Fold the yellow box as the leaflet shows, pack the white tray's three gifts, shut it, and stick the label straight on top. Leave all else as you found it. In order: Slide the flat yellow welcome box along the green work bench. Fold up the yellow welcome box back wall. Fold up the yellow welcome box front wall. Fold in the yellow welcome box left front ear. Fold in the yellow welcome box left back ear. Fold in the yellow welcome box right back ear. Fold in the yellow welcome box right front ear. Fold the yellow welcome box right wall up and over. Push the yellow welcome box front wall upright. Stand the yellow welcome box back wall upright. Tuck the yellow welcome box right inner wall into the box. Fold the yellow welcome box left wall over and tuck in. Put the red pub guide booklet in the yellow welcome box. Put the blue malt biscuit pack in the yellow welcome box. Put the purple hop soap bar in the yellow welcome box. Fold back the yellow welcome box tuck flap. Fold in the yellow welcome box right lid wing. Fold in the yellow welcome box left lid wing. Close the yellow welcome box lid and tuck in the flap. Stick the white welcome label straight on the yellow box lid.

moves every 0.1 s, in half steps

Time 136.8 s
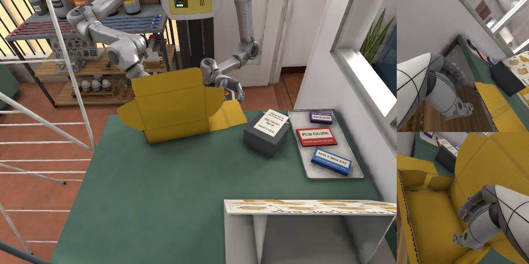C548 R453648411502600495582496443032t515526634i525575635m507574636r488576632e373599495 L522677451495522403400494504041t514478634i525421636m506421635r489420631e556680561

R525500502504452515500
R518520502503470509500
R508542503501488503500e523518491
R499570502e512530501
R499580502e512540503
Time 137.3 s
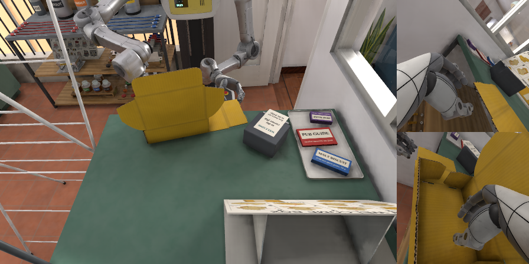C548 R455660411497600497592501460032t515526634i525575635m507574636r488576632e381600491 L522677451495522403400494504041t514478634i525421636m506421635r489420631e556680561

R499570502
R501550503
R501532503
R501520503
R498518503i500500501m499501500
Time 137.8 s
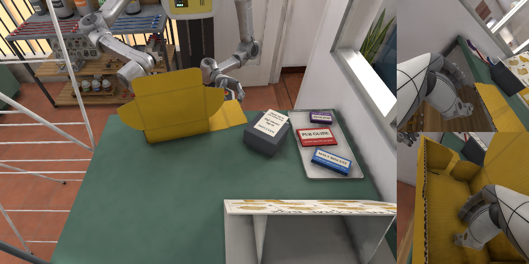C548 R456668411498600496591500460032t515526634i525575635m507574636r488576632e383606492 L522676451495522403400494504041t514478634i525421636m506421635r489420631e556680561

hold
Rm500501500
Rt500501500i500501501
hold
R496520502i500502501 L501500491
R496522502t500502500 L502500479503498499500
L504502469
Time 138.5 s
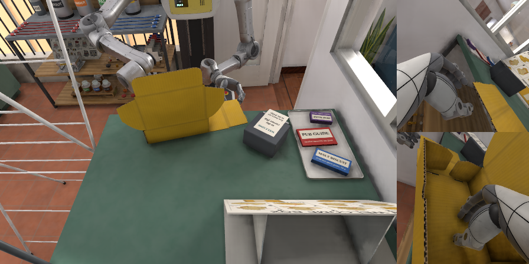C548 R456668411498600496591500459033t514526634i525574635m507575636r488576632e383606491 L522677449495523403400495504041t514478634i525421636m506421635r489420631e556680559

L507502464503496499500
Ri501503501 L507502464504496501500
L504498472
Rt500503500 L503482485
Ri500503501 L502464494e501496484
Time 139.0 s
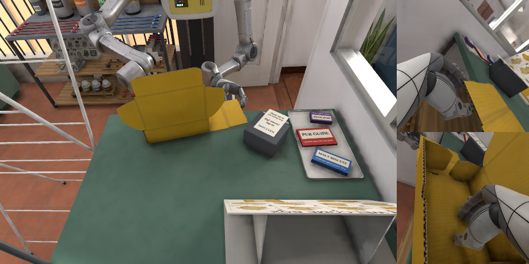C548 R456668411499600496591500459032t514526634i525574635m507575636r488576632e383606491 L524677441497525403400494501041t514478634i525421636m506421635r489420631e553679553

L500452500e499496483
Ri500503501 L496448499e497496483
L491442496500506500500e499494483
Ri500504501 L486440493501512503500e505492482
L490460493499510504500e506496487
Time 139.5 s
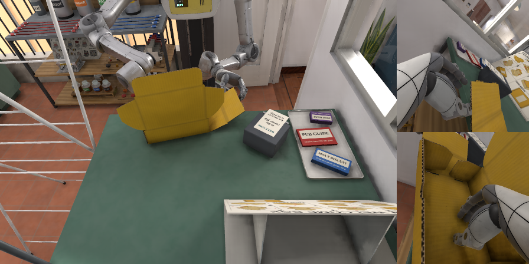C548 R456668411498600496591500459032t515526634i525574635m507575636r488576632e383606491 L522664441494525403400494504041t514478634i525421636m506421635r489420631e554678549

Rt500502499 L495486497499504502500
hold
hold
R498522503 L486476488499516504500
Rt501503500 L473452475501530510500
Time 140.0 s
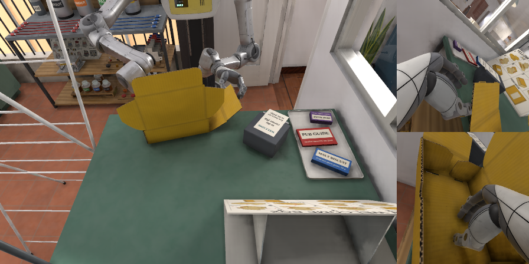C548 R456668411499600496591499459033t515526634i525574635m507575636r488576632e383607492 L521660440490525404401493509040t514477634i525421636m506421635r489420631e555677548

L466446468511530512500e506484458
Ri500505502 L459454463524526514500e486480442
L454462457533522515500e459474427
L451468455539516514500e442470421
L451478458534512510500e440468424
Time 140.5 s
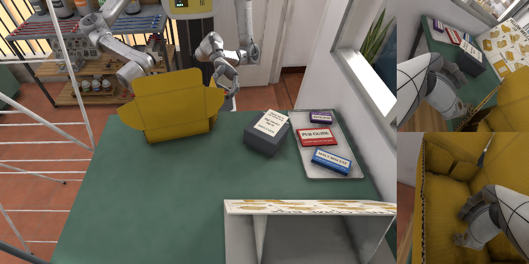C548 R456668411499600496591499460031t515527634i525573635m507575636r488576632e383607492 L508648430462540417408474530040t514477634i525421636m506421635r489420631e549672533

L452484461526508508500e447468436
Ri500507502 L458490470519502503500e452470449
Ri500507501 L463492480514494500500t500501501e453474462
L466496490511490495500
L473500494510490492500
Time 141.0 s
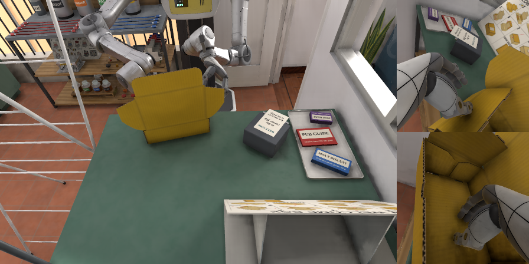C548 R456668411499600496591499460031t515528634i525574635m507575636r488576632e383607492 L497646423460553425409467525037t515474634i525421636m506421635r489420631e537665520

L483502496t499505501
Ri500507502 L492502497t499508501
L497502498500498500500t498509501
Lt498510501
Rt500501501 Lt498511500
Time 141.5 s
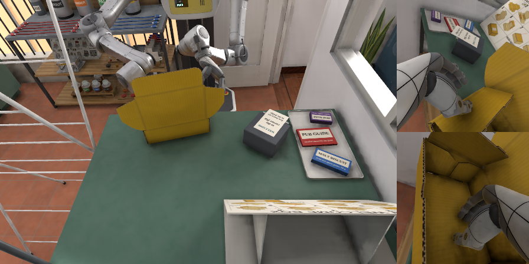C548 R456668411499600496592499460031t515527634i525574635m507575636r488576632e383607492 L496646423464556425408468521036t515473634i525421636m506421635r489420631e533663518

Ri501508502 L498502499500500500500t498512500
Lt498512500
Rt500499500i501508501 L494504498503498499500t498512501
L483510496507496497500t498511501
L474514495508494496500
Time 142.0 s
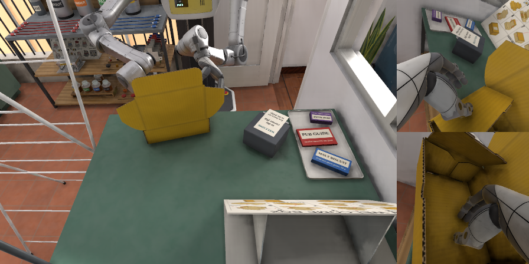C548 R456668411499600496591500459030t515528634i525574635m507575636r488576632e383606492 L494646422465558426407468519041t514478634i525421636m506421635r489420631e532662517

Rt500498500i500509501 L474516495509492494500
L480520494511494495500
L487524491514496497500t499504501
L493526493514496497500t500501501
Rt499497501 L496526495512494496500t500498500
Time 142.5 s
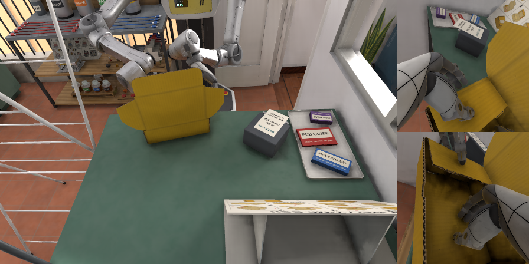C548 R456668411499600496591500460031t515528634i525575635m507575636r488576632e383606492 L490652421470566431405469511049t513486635i525421636m506421635r489420631e525659515

L500526493511492495500t501496500e492490490
Rt499496501i501508502 L503522492511494495500t501495500
L507522490511494495500t501494500
Rt499495500 L507522490511496495500t501494499e500488486
L505520489509496497500t501493499e506488484
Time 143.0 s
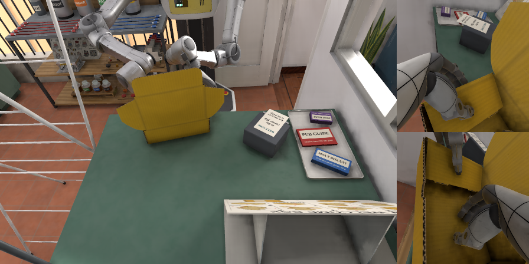C548 R456668411499600496591500459030t515528634i525575635m507575636r488576632e383606492 L490658419477574437404472504046t513483635i525421636m506421635r489420631e523656512

Rt499494501 L504512493t501493499
Ri500508502 Lt501493499
Lt501493499
Lt501493499
Lt501492500
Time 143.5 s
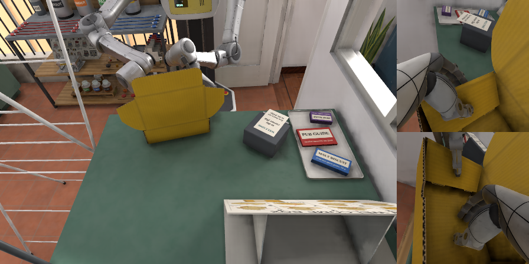C548 R456668411499600496591499460032t515527634i525574635m507575636r488576632e383607492 L490659419477575438404473502043t514480634i525421636m506421635r489420631e523656511

hold
Ri500509502 L504504498501498498500t500498500i500504500m500503500r500504500
L505508496503494492500t500500499i500506500m500505500r500505500
L505510496505492489500i500506500r500505500
L503512495506490487500t500499500i500506500m500505500r500505500e495482482
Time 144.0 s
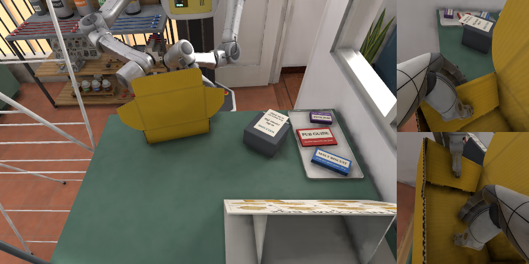C548 R456668411499600496592499460032t515526634i525574636m507575636r488576632e383607492 L491660419483577439403477498040t513481634i525426636m506425635r489425631e522654510

Ri501510502 L503512495506490487500t500499500i500506500m500505500r500505500e496480481
L505512496506490487500i500506500m500505500r500505500
L505510496505492489500i500506500m500505500r500505500
L504510498505492489500i500506500m500505500r500505500
L504508498504494491500i500506500m500505500r500505500
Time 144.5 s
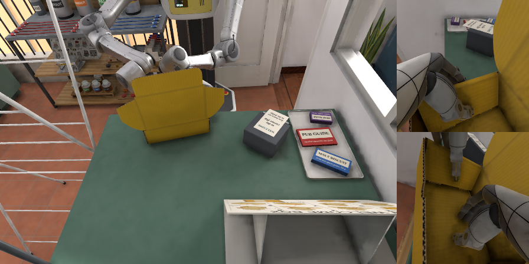C548 R456668411499600496591499460032t515526634i525574636m507575636r488576632e383607492 L492663418496582442401488489033t513483634i525435636m506433635r489433631e519650506

Ri501511501 L502506497503496492500i500501499m500505500r500505500e481494499
L503506499m500505500r500505500
L501504498501498498500m500505500r500505500
Lt501490499i499505499m500501499r500501499
Lt502476496i498511497m500504497r500503499
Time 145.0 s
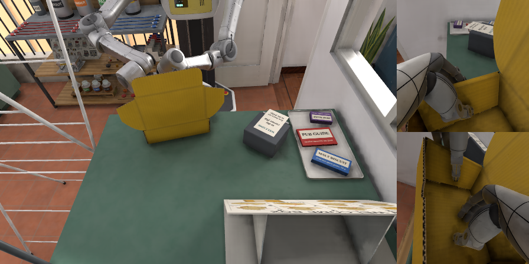C548 R456668411499600496591500459032t515527634i525575635m507575636r488576632e383607492 L492663418501583444401491486028t513482634i525437635m507438636r489439632e517649506

L503502499498500506500t503465491i498517494m500507496r500505498
L506500499496500517500t502469490i498518492m499509495r500506498e521506502
L507500500495500526500t502470490i497521491m499512495r500507497
L507498500496500528500t502469490i496520492m499512496e524514507
Rt499495500 L506496502496500528500t502469489r500506498
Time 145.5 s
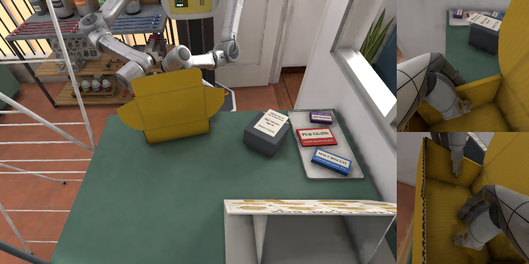C548 R456668411498600496591500459032t515527634i525575635m507575636r488576632e383606492 L493664418490580441403479487016t515474634i521442634m506440634r489440631e521652508

L503496502496500524500t502469489
L500496500496500517500t501471490r500505498
Rt499498501i500508502 Lt500475491i502518492m500512495r500506498
Rt500505499i500500501m500498499 L496494499499500497500t499475491
Rt501510498i500496499m500497499 L493494500502500487500t499474491
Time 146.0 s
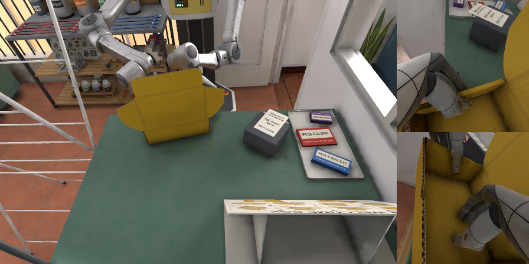C548 R456668411499600496591500460033t514526634i525574635m507575635r488576632e383606492 L494664418480577440407466487006t516467632i521446634m507443634r489442631e523654509

Rt501513497i499494499m500496499 L489496498503500478500t498474491i498516493r500507497
Rt500509498i500496499m500498499 L489498498505500474500t498474490i498516493
Rt500504500i500498500 L489498498504502476500t498474490i496514493
Rt499498501i501501501m500501500 L491500499502502479500t498473490i495512494e474486495
Rt499496501i500502501m500502501 L493500500503502485500t497474490i495513493r500504499e473492501
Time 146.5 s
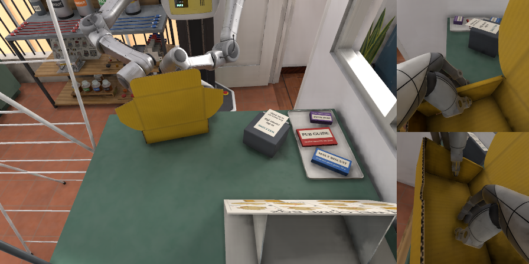C548 R456669410499600496591499459018t516537632i524570633m507571634r488576632e383607492 L493663418498582443402488486004t516467633i528447634m507446634r489445630e519650506

Rt498494501m500502501 Lt497474490i493513494r500503499
Rt498493502i501503502 L496502499t497475490i493514493
Rm500502501 Lt497475491i494515493r501504498
Rt498493502i501504502 Lt496476491i498519491
R492506504 Lt496476491i501520490
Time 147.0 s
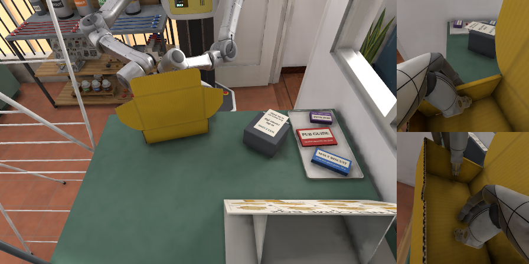C548 R456668410499600496591499459020t516535632i524570634m507573635r488576632e383607492 L493663418500583444401491487004t516466632i520446635m507445634r489445630e517649506

R485484504 L497502501500500500500t495476491i500520490
R479450503t499496501 Lt495476491i497518491r500503499
R475414505t499497500i500501500m500501500 Lt495475491i497517492
R477404509i500501500 Lt495475490i496516492
R479414510e483454501 Lt494475491i496515493r500504499
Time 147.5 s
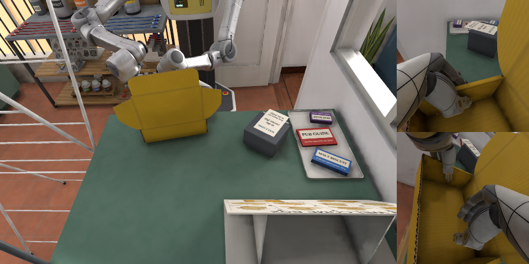C548 R450654411498600496591501459031t515527634i525574635m507575635r488576632e377599493 L492663417500583444401491486004t516466633i525447635m507446634r489445630e516649506

R482434509501508496500e476464508 L503502499t494475490i496515492
R487460513501522484500 L507502493500502500500t494475490i497517491e511494491
R491480518501532477500 L515502481500504500500t494475490i498518491
R492486516501534474500 L524502468500508500500t494474490i497515492
R493488517501534474500 L532500459500510500500t493477492i497512494m499507496
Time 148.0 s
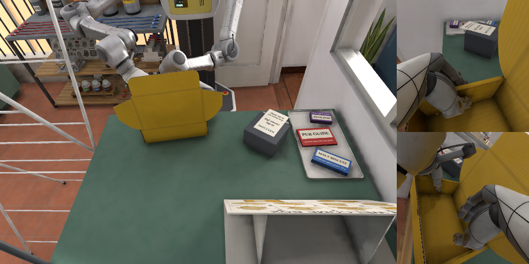C548 R447644414509600496583490445032t515527634i525575635m507575635r488576632e366596499 L494663415499583444401491489004t516467633i525448634m507446634r489446630e519648504

R495484518501536474500 L539502449498512499500t493474490i496513493m498508495r500504498e538480472
R494484520501536474500 L540502443498512499500t493474490i496513494e540476469
R494486520502534472500 L543502439500514500500t493473490i495509496m499508496
R494488520502534472500 L542502441500514500500t493473490
R494486520502536472500 L539502444500512500500t493471490i496518492m500510496r499503499
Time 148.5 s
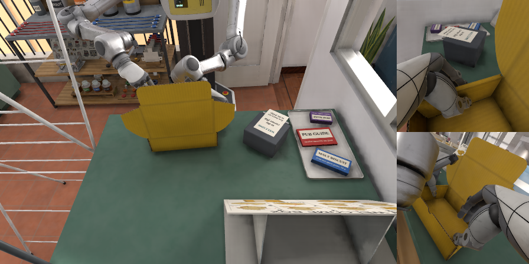C548 R445640419532594490553473420032t515527634i525575635m507575635r488576632e356604509 L504663399493583444400492501004t516467632i525447635m506447634r489447630e528643498

R496486521501536474500 L534502453500510500500t493471490i495517493
R496488521502534475500 L526502464499510502500t492471489i495515493r500503499
R499490516502528479500 L520504477t492469488i495513494r500504499
R502496508 L512504489t492469488i496513494
Lt492468488i496512495
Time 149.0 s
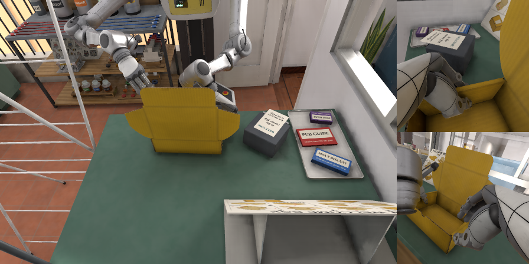C548 R445636422546587481526467409032t515527634i525575635m507575635r488576632e353617517 L509663391488582445401491507004t515469633i526451634m505448634r489447631e531639495

R502500501500500500500 Lt492467487i495508496r501504498
Lt492468487i496511495
R501496506502508494500t500503500i500497500m500497500r500496500 L503502502t495484495i499506497m501504497r500502499
R498490513501522484500t500504500i500498500m500499500 L504498501t500501501i499501500m500501500r499500500
R497488519501532477500t501514497i499492498m500496499 L502494501t500501500m499500500
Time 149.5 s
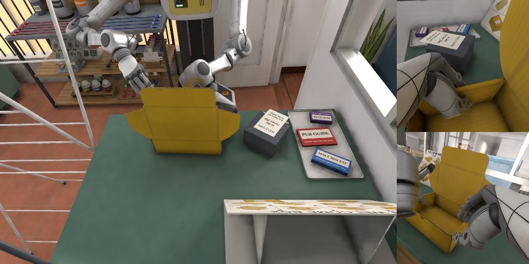C548 R444636423549585479517467407028t515529634i525573635m507573635r488573632e353621519 L509663390488582445401491507005t515471633i525450634m505448634r489447631e532639495

R496486524501534474500t500501500i500498500m500498500 L502488501i500499501m500499500r500499500
R496486524501536474500t500505499i500496500m500497500 L501472503t500499500i500498501m500498500r500498500
R497484522501536474500t500512496i499493498m500495498 L502452508t500500499r500498500
R497484522502536472500t499496501i500502500m500500501 L503434514t500503500i500495501m499495500r500495500
R497486522503536473500m500502501 L506422521t499505500i501486502m500488500r500488500e509478487
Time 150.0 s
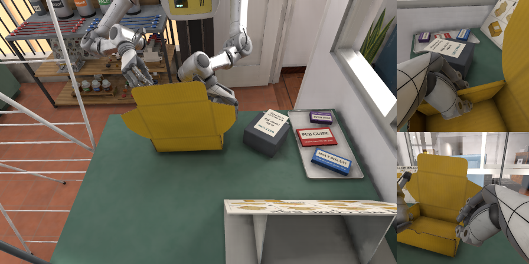C548 R443632427558573464482468407009t517541631i524564634m507568634r488572632e360640527 L509656391489582445401491507010t515473633i525448635m505446635r488444631e532638494

R497486522502536475500 L508432524502508497500t499507501i500482501m501483501r500483501e521484490
R498486521501536474500 L512458525504520491500t499508501i500481500m501485501r500488500
R500486522501538474500 L518478527506532484500t499508500i499484499m501486500r500488500
R501486520502538475500 L524480533509544479500t499509500i499486500m501488500r500487500
R503486521502536475500e563542496 L527478539510552478500t498510500i499488500m501488500r500486500
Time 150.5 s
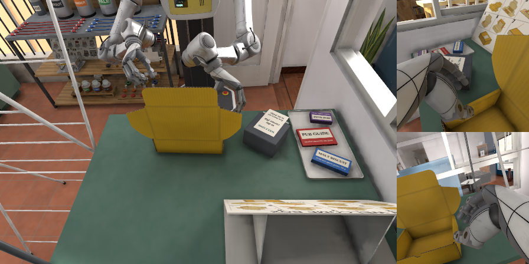C548 R441627432559558444443481420025t515530634i525571635m507571635r488572632e374655530 L513643399486586451404501529048t513485634i525420636m506421635r488421631e543638495

R503484521502536475500e565536493 L528478540511554476500t498511500i500489500m501489500r500488500
R502484518502538475500e572532490 L527476539509552475500t498510500i500490500m500489500r500489500
R503484517502538472500e577528486 L527476539510552478500t498510500i500490500m500489500r500489500
R504488515502530479500e561520488 L524478540510552478500t498510500i500490500m500489500r500489500e580488513
L526478541510554478500t498510499i500489500m500489500r500489500
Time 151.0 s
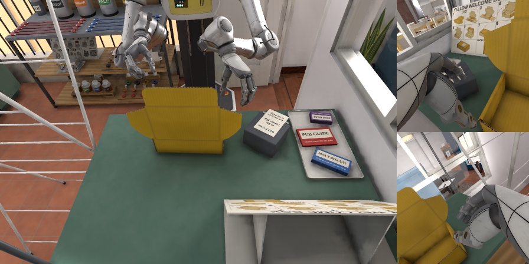C548 R441623436551547428418499442025t515530634i525571635m507571635r488572632e391663529 L519638410486593466431515571084t510503634i525403636m506403636r488402631e564639499

R503496502 L524476540510554478500
R502498501500500500500 L524476540511552476500t500502500
L521476540511552476500
L521476540512554479500t500498500
L521478538511550481500t500497500e562464512
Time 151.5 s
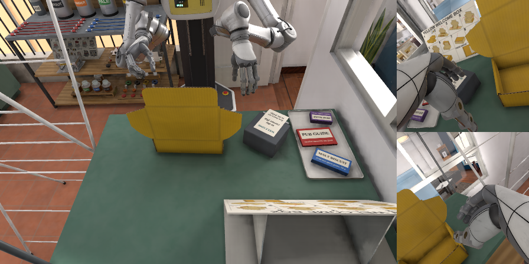C548 R441623436550547427418499443025t515530634i525571635m507571635r488572632e392663529 L525633420493598480471518594096t509508634i525395636m506395636r488395631e582633503

L519480532508542481500
L513484523506530487500t500498500
L506490513503514495500t500498500
Lt500498500
hold
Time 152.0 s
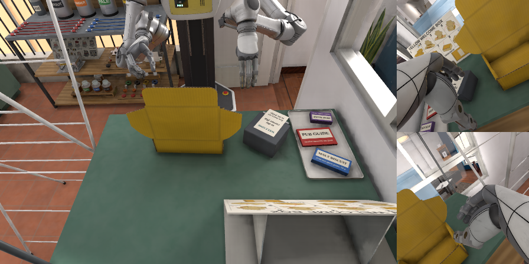C548 R441623436550547427418499443025t515530634i525571635m507571635r488572632e392663528 L528630426500599486500514599092t510503634i525395636m506395636r488395631e590627505

hold
hold
hold
R497496505 L499496502
R495496504
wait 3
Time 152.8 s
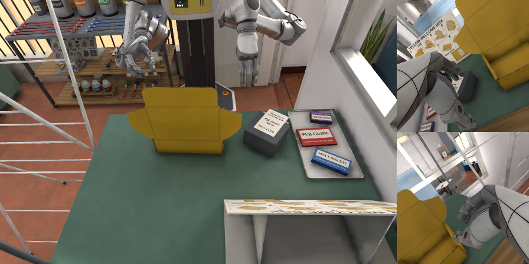C548 R441623437550547427418499443025t515530634i525571635m507571635r488572632e392663529 L528630426500599486499514599091t510503634i525395636m506395636r488395631e590627505

B503498500
B512492500
B525484500
B536477500
B542473499
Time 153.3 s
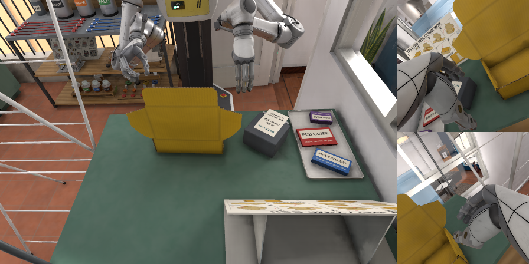C548 R435623428550547427417499444025t515530634i525571635m507571635r488572632e385663519 L522630417500599486499514599092t510503634i525395636m506395636r488395631e584627495

B542473499
B536477500
L503494509500500500500 B526483500
B512492500
L504494508
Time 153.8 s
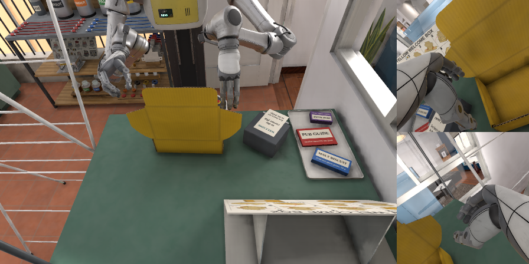C548 R423623411550547427418500443025t515530634i525571635m507571635r488572632e375663504 L510630401501599487500513599092t510503634i525395636m506395636r488395631e573627480

hold
hold
hold
hold
hold
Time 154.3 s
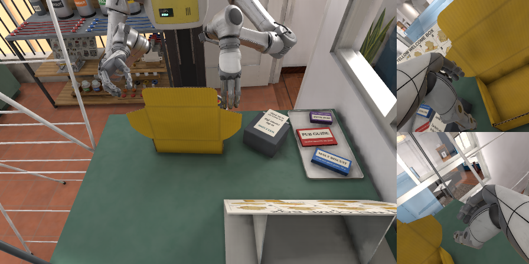C548 R424623412550547427417499444025t515530634i525571635m507571635r488572632e375663504 L511630401500599486500514599092t510503634i525395636m506395636r488395631e573627480

hold
hold
hold
hold
Le488512499
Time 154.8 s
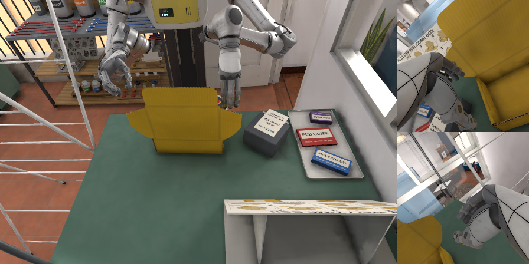C548 R424623412550547427417499444025t515530634i525571635m507571635r488572632e375663504 L511630402500599486500514599092t510503634i525395636m506395636r488395631e573627480

Le467536499
Le447554501
Le437558501
Le432554501
Le447538501
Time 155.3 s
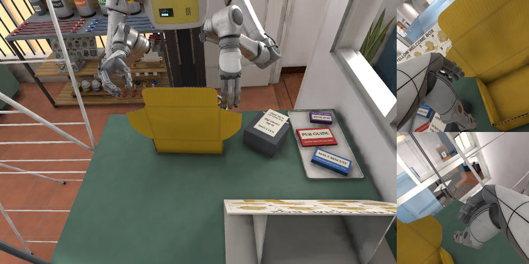C548 R424623412550547427417499444025t515530634i525571635m507571635r488572632e375663504 L511630402499599486500514599092t510503634i525395636m506395636r488395631e560640480

hold
hold
hold
hold
L526498498
L552500494503500499500
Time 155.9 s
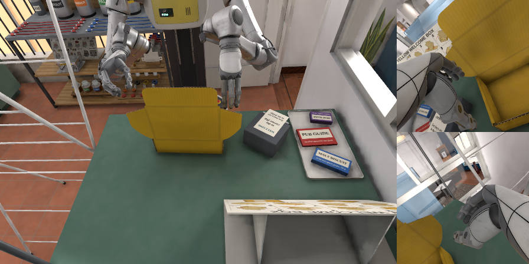C548 R424623412550547427417499444025t515530634i525571635m507571635r488572632e375663504 L513630401500599486500514599092t510503634i525395636m506395636r488395631e559641481

L579504490504500501500
L596506489506500502500
L601504488507500500500
L603504487506500499500
L603504487506500499500
